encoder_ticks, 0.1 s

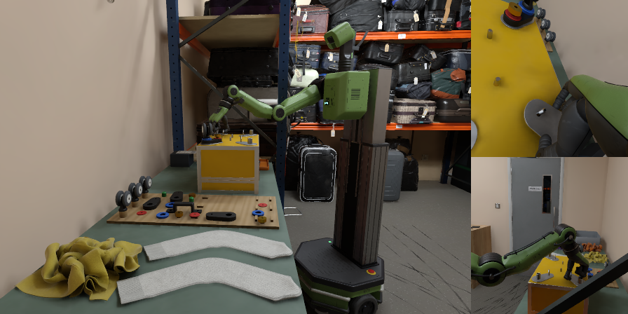R joints 62 -8 57 -92 -16, 708 -76 202, -14 -12 -98, 93 34 -17, 29, tips 17 17 108, 16 77 108, 6 45 63, -10 43 56. Torso joints 710. Base. Camera 1102 1310 391, -32 -93 -20, -95 32 0
2754,1963,2692,1004,1867,29,17,17,108,16,77,108,6,45,63,-10,43,56,710,0,0,2048

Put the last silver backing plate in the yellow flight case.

2754,1963,2694,1003,1867,32,17,14,109,15,79,110,6,45,63,-10,43,56,710,0,0,2048
